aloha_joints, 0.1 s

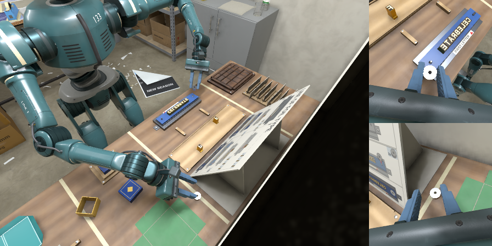R joints 53 13 -41 59 -127 50 -19, 698 -63 907, 59 50 -64, 64 -76 0, 38. L joints 72 94 -94 119 -67 39 -54, 375 314 921, 33 -56 -76, -87 -50 -1, 24. Torso joints 413. Base. Camera 855 -267 1534, -44 47 -76, 73 69 0
[1.253, 1.640, -1.649, 2.079, -1.171, 0.680, -0.937, 0.22, 0.917, 0.223, -0.709, 1.031, -2.212, 0.866, -0.327, 0.34, 0.413, 0.000, 0.000, 0.000]

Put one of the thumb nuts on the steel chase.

[1.244, 1.584, -1.641, 2.081, -1.229, 0.661, -0.851, 0.00, 0.917, 0.223, -0.709, 1.032, -2.212, 0.866, -0.327, 0.34, 0.413, 0.000, 0.000, 0.000]
